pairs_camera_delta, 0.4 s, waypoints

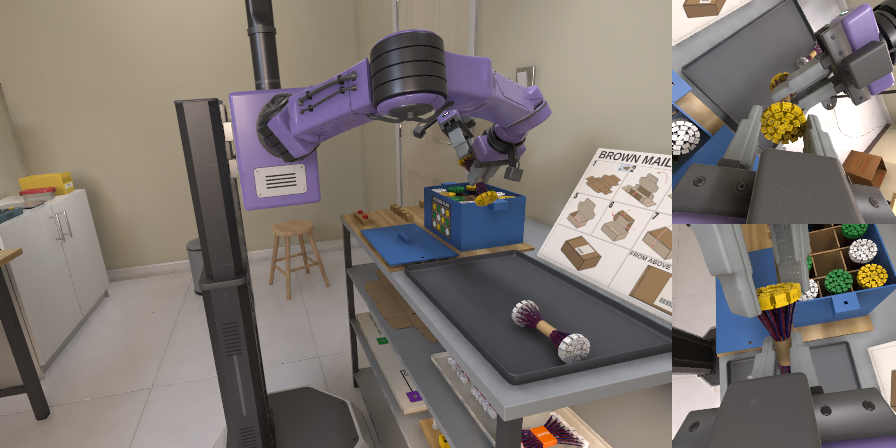R 327 -107 900, -8 49 87, 98 -12 16, 17. L 315 -160 932, 18 86 -47, -63 -26 -73, 47. Base. Camera 407, -7 -96 -29

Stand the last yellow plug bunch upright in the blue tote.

R: position x=-1 y=+0 z=+0 grip=+27 | L: position x=+0 y=+0 z=+0 rotation rx=+0.0 ry=+0.1 rz=+0.1 grip=-11 | base forward=+0 left=+0 turn_left=+0.0
